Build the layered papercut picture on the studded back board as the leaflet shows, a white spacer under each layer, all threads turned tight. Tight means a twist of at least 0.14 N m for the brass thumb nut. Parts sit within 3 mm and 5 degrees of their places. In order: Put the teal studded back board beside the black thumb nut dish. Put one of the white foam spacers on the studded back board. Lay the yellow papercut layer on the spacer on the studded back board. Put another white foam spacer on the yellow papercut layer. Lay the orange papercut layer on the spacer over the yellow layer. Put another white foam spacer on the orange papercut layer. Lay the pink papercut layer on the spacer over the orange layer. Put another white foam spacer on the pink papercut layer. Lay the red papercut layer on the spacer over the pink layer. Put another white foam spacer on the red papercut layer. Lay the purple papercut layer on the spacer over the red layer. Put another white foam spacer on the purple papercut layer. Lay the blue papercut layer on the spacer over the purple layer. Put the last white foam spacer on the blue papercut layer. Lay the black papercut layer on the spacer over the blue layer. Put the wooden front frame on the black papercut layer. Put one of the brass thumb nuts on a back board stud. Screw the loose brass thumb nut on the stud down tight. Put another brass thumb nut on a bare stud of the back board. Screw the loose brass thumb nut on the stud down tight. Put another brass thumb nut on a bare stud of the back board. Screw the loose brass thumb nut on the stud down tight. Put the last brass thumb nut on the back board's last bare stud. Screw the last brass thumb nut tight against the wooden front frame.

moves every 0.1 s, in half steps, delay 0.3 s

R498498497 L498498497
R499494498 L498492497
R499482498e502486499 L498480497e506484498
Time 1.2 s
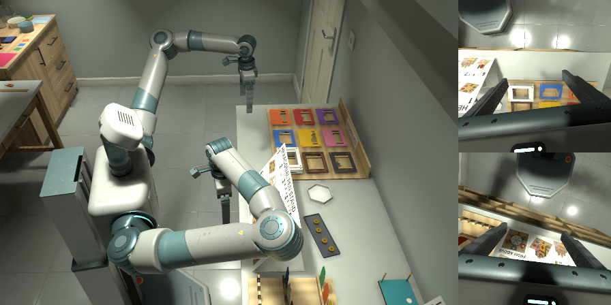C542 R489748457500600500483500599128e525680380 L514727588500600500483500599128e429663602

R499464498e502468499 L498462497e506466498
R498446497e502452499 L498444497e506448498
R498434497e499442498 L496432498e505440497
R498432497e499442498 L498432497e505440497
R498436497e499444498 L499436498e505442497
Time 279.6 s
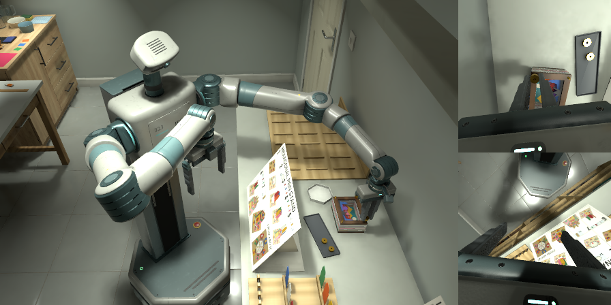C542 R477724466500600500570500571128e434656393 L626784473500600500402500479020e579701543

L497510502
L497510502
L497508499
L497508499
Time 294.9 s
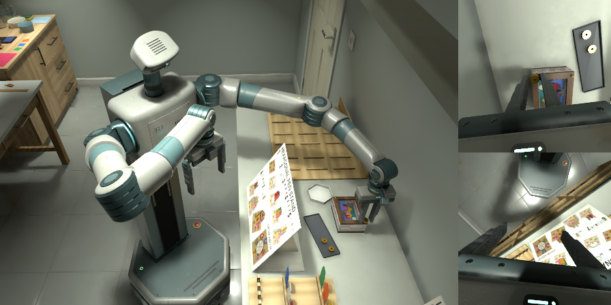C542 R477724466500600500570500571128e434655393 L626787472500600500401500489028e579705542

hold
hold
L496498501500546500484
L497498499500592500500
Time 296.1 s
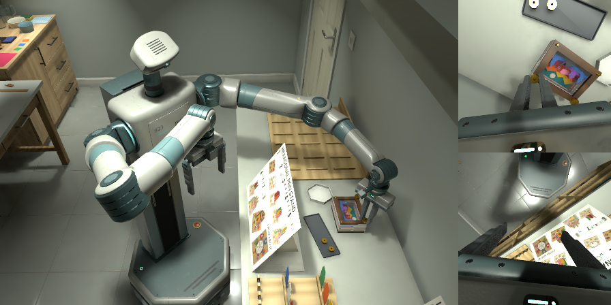C542 R477724466500600500570500571128e434656393 L626788472499600500443500582019e579706542

L498498501500644500500
L498498501500644500500
L498498501500644500500e497504485
L498500501500644500500
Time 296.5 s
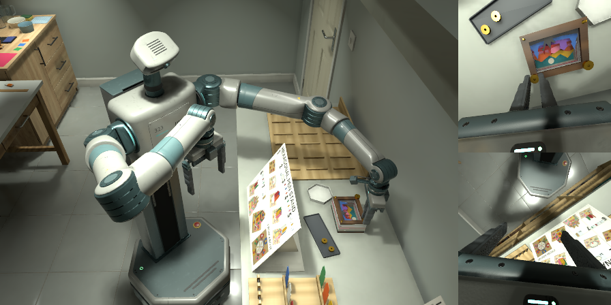C542 R477724466500600500571500571128e434656393 L626788472500600500523500597019e579706543

L497500502500644500500
L497500502500644500500e496502493
L497500502500644500500
L498500501500644500500
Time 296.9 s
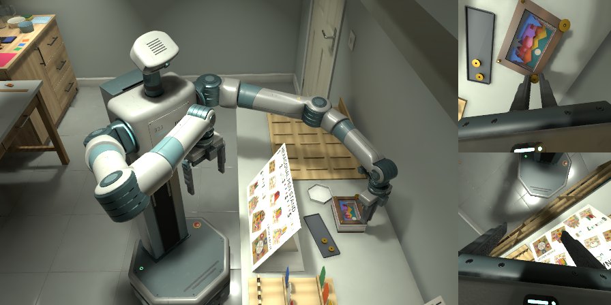C542 R476724466500600500570500571128e434656393 L626788472500600500592500540019e579706542

L498500501500644500500
L498500501500644500500e496504491
L498500501500644500500
L498500501500644500500
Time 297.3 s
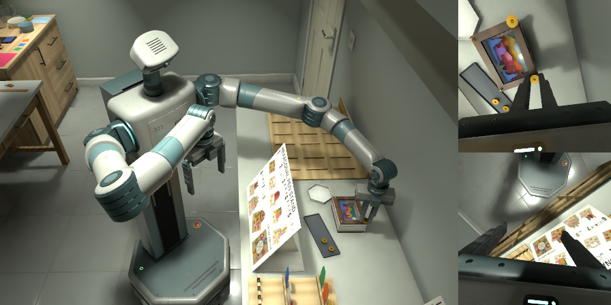C542 R476724466500600500570500571128e434655393 L626788472500600500591500459019e579706542

L498500501500644500500e496502491
L498500501499644498500
L498500501499644498500
L498500501500644500500
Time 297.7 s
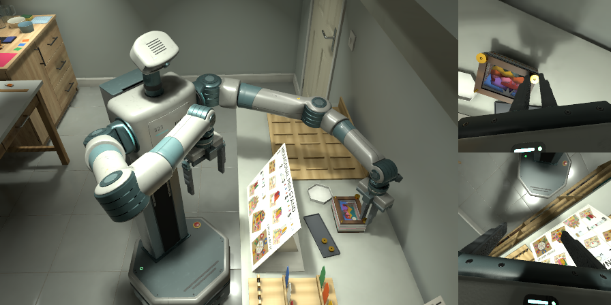C542 R476724467500600500570500571128e434656393 L626788472499600500532500405019e579707542

L498500501500644500500e496502491
L498500501500636500500
L497500499500598500500
hold
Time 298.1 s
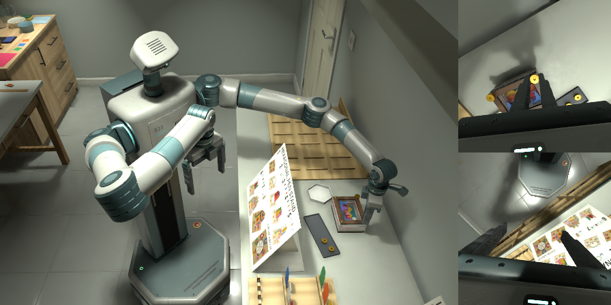C542 R476724467500600500570500571128e434656393 L626788473500600500461500408019e579707543

L497500499500518500500
hold
hold
hold
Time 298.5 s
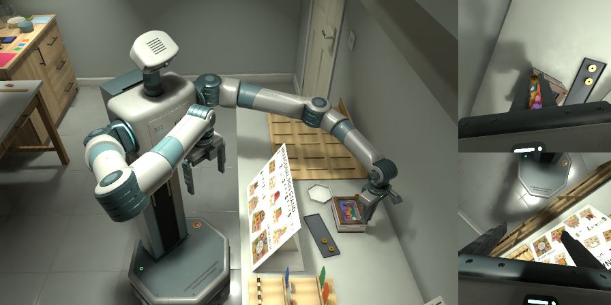C542 R476724467500600500570500571128e434655393 L626788473500600500420500440019e579706542

L497498499500500500500
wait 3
L497498499500454500510
L497498499500408500500
L496496501500370500500
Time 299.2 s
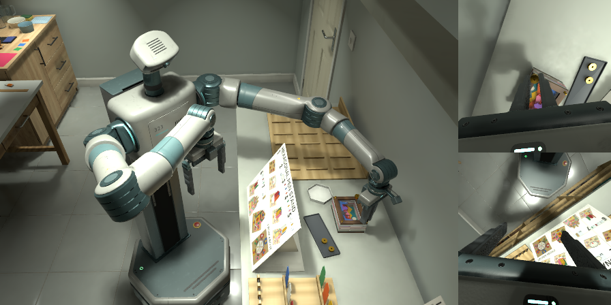C542 R477724467500600500570500571128e434656393 L626788473500600500419500441019e579706542

L497496502499358498500e499502496
L497494502499354498500
L497496502500352500500
L496496501500352500500e496498491
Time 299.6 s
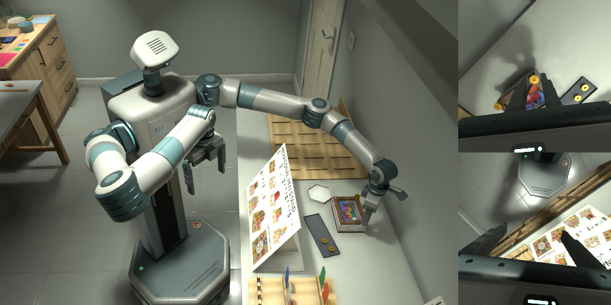C542 R477724466500600500570500571128e434655393 L626788472499600500457500410029e579707542

L496498501500352500500
L497496499500352500500
L497496499500352500500
L498498501500352500500e497502488
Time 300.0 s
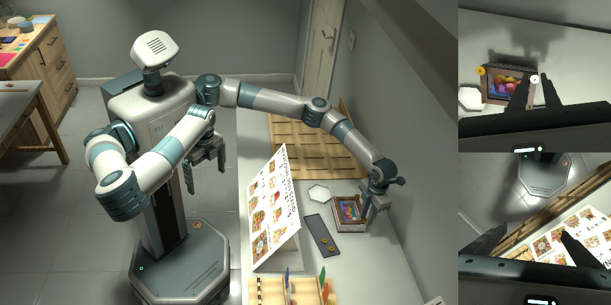C542 R477724467500600500570500571128e434655393 L626788473500600500539500408029e579707543

L497498502500352500500
L497498502500352500500
L496496501500350500500e496500491
L496496501500352500500
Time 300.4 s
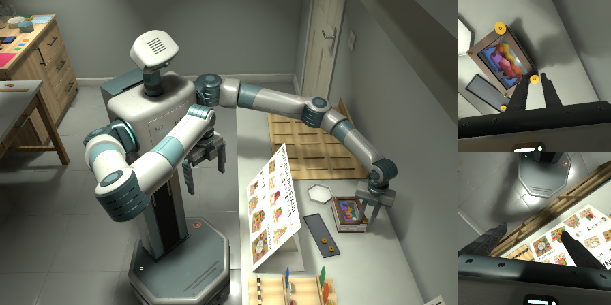C542 R477724467500600500570500571128e434655393 L626788472500600500598500480029e579707543

L497496499500352500500
L497496499500352500500e497502485
L496498501500352500500
L496498501500352500500
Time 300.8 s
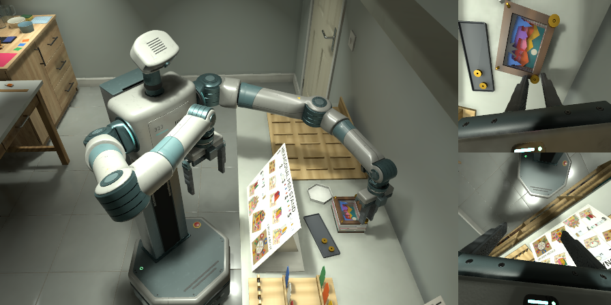C542 R477724467500600500570500571128e434655393 L626787472500600500580500560029e579706543

L496496501500352500500e497502488
L497496502500352500500
L498496501500352500500
L498498501500352500500e495500489
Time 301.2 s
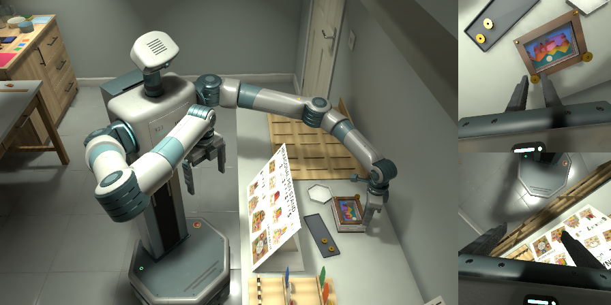C542 R477724466500600500570500571128e434656393 L626788472500600500517500598029e579707543

L497498499500350500500
L496498501499350498500
L496496501499352498500
L497496502499352498500e500500493
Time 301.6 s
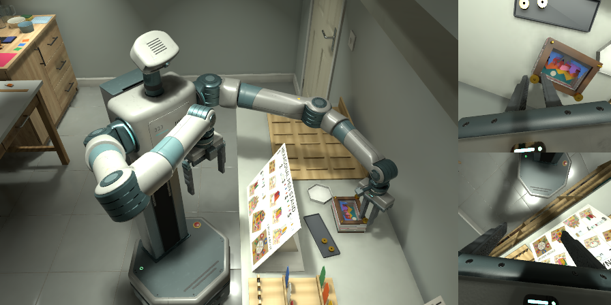C542 R477724466500600500570500571128e434655393 L626788472500600501429499571029e579706542

L497496502500358500500
L498498501500394500500
L497498499500440500500
hold
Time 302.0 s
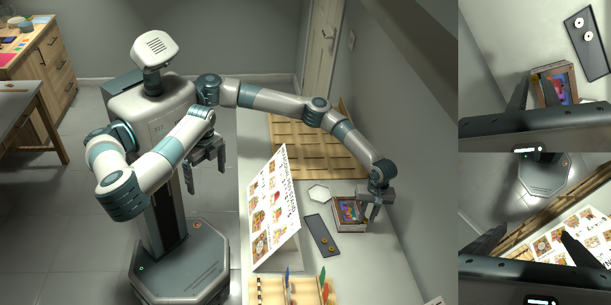C542 R477724467500600500570500571128e434655393 L626788473500600500400500493029e579706543

L496496501
hold
hold
L496496501500500500484
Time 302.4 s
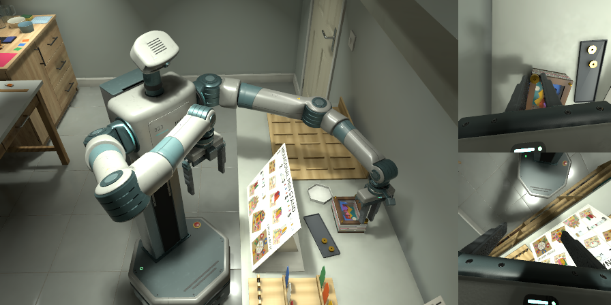C542 R477724466500600500570500571128e434655393 L626788472500600500405500467029e579706542

hold
hold
hold
L497498499500522500500
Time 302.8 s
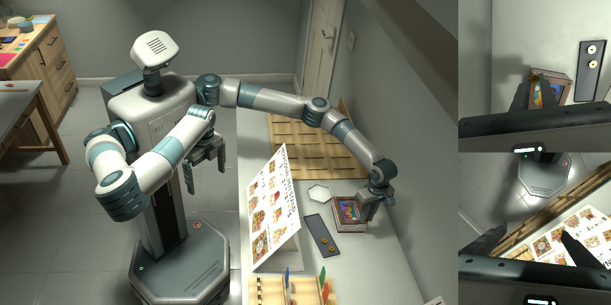C542 R477724467500600500570500571128e434655393 L626788473500600500405500467021e579706543

L497498499500568500490
L497500499500610500500e495502489
L497500499500636500500
L496500501500644500500
L496500501500648500500
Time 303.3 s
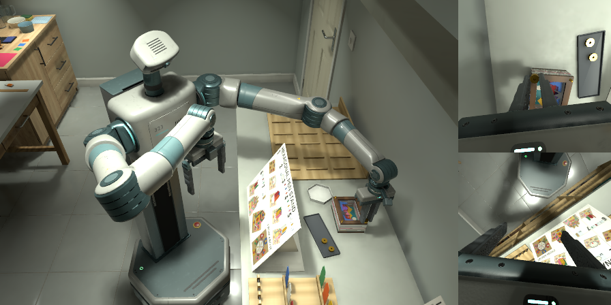C542 R477724467500600500570500571128e434655393 L626788472500600500401500487021e579706542

L497500502500648500500e498502494
L497500502500650500500
L497500502500648500500
L497500502500648500500
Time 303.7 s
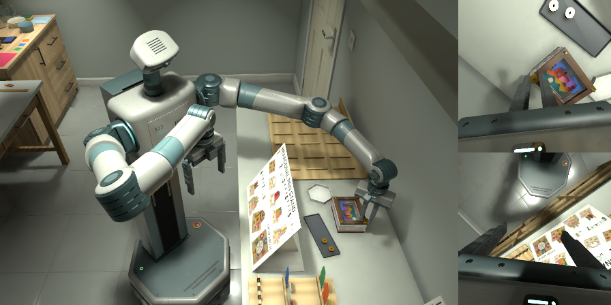C542 R477724467500600500570500571128e434655393 L626788472500600500431500572021e579707542

L497500502500648500500e497502492
L497500502500648500500
L497500502500650500500
L497500502500648500500
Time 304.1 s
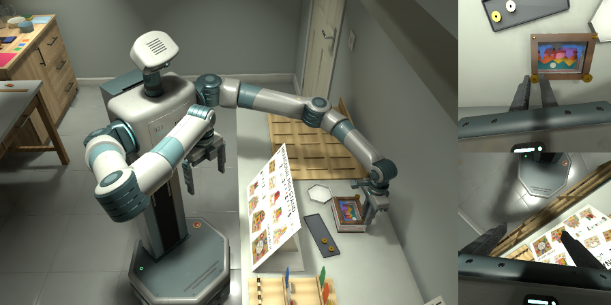C542 R477724466500600500570500571128e434656393 L626788472500600500509500600021e579707543

L497500502500648500500e498502489
L497500502500648500500
L497500502500648500500
L497500502500648500500
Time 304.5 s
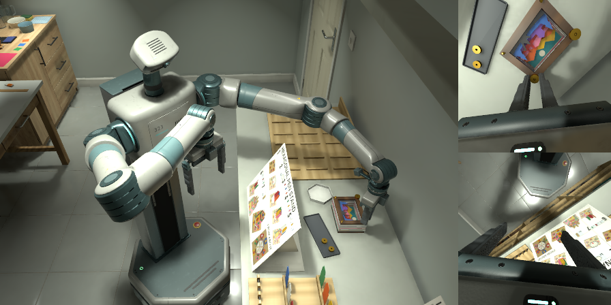C542 R476724466500600500570500571128e434655393 L626788472500600500574500567021e579707543

L497500502502634499500e497502488
L497500502502604499500
L497500502502576499500
L497500502500556500500
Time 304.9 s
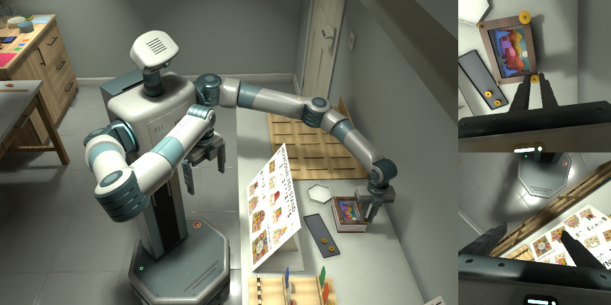C542 R476724466500600500570500571128e434655393 L626788472500600500598500479021e579707543

L497500502500550500500
L497500502500548500500
L497500502500560500500
L497500502500590500500
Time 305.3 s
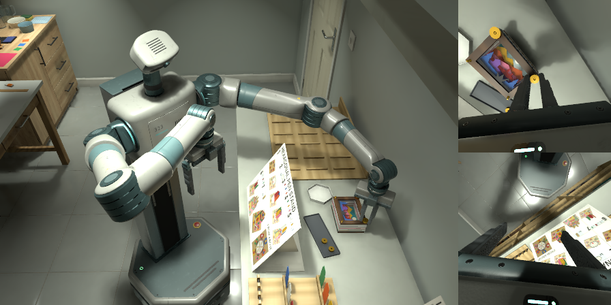C542 R476724466500600500570500571128e434655393 L626788472500600500582500443021e579707543

L497500502500620500500e498502489
L497500502500638500500
L498500501500646500500
L498500501500648500500e495502489
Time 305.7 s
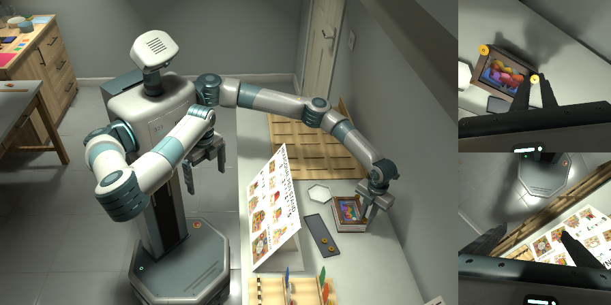C542 R476724467500600500570500571128e434655393 L626788472500600500548500412021e579707543

L498500501500648500500
L498500501500648500500
L498500501499630498500
L498500501499588498500
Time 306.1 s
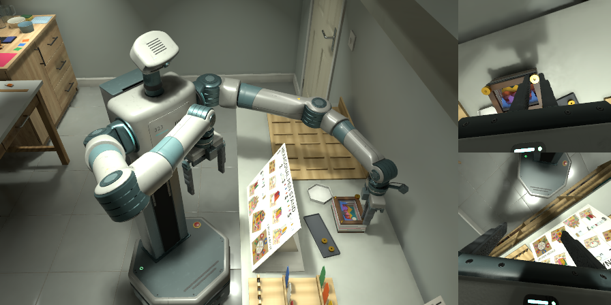C542 R476724467500600500570500571128e434655393 L626788472499600500477500403021e579707542

hold
hold
hold
hold
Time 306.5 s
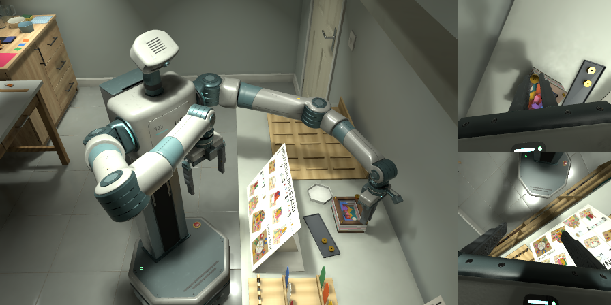C542 R476724467500600500570500571128e434655393 L626788472500600500420500440021e579707543

L498498501500500500500
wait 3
L497498499500492500510
L498498501500452500508
L497498502500408500500
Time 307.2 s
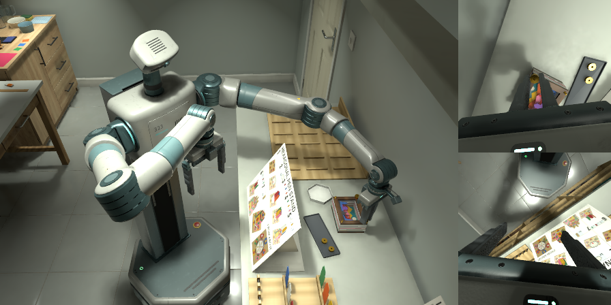C542 R476724466500600500570500571128e434655393 L626788472500600500419500442021e579707543

L497496502500374500500
L497494502500360500500e497500492
L496494501500356500500
L497496499502356499500
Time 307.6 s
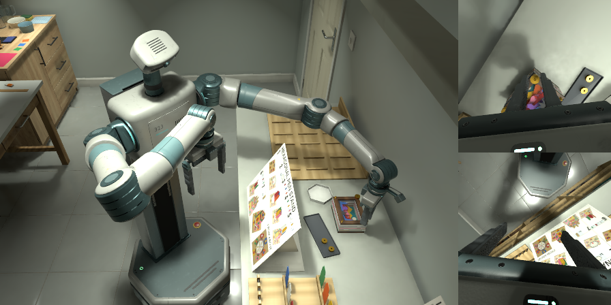C542 R477724466500600500570500571128e434655393 L626788472500600500440500420029e579708543

L496496501502356499500
L496498501500356500500e498502489
L497496502500356500500
L498496501500356500500
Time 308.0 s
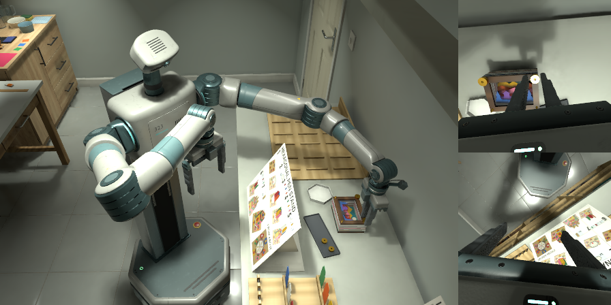C542 R477724467500600500570500571128e435655393 L626788473500600500518500402029e579708543

L498496501500356500500e496502491
L497498499500356500500
L496498501500356500500
L496498501500356500500e498502489
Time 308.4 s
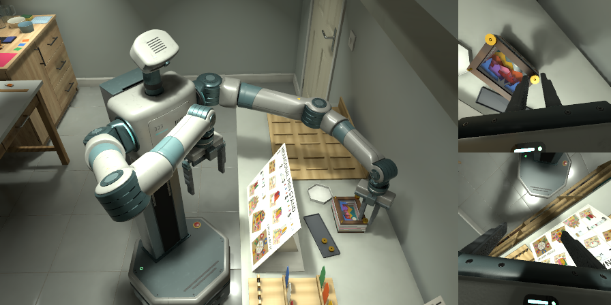C542 R477724467500600500570500571128e435655393 L626788473500600500590500456029e579708543

L496498501500356500500
L496496501500356500500
L496496501500356500500
L496496501500358500500e498500487
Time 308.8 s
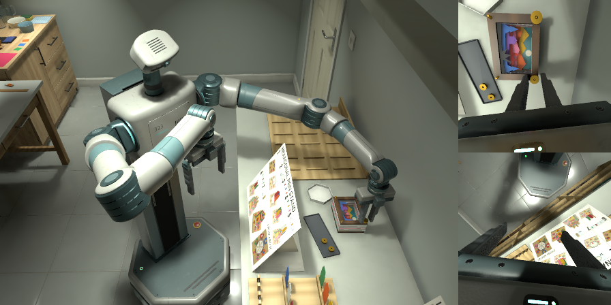C542 R477724467500600500570500571128e435655393 L626788473500600500596500527029e579708543

L497498499500358500500
L498498501500356500500
L498496501500356500500
L497496502500356500500e496504491
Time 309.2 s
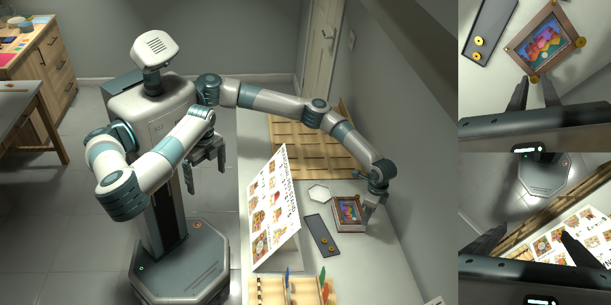C542 R477724467500600500570500571128e434655393 L626788472500600500536500593029e579708543

L496496501500356500500
L496498501500356500500
L496498501500356500500e496504491
L497498499500356500500
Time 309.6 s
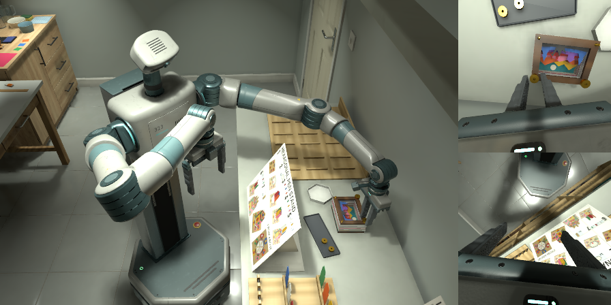C542 R477724466500600500570500571128e434655393 L626788473500600500456500590029e579708543

L498496501499356498500
L497496502499364498500e500500493
L497498502500402500500
hold
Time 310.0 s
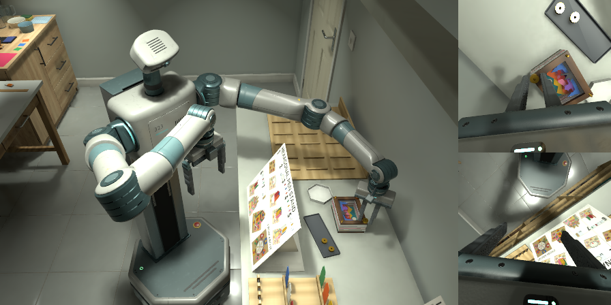C542 R477724466500600500570500571128e435655393 L626788472500600500404500528029e579709543

L497498499500482500500
hold
hold
hold
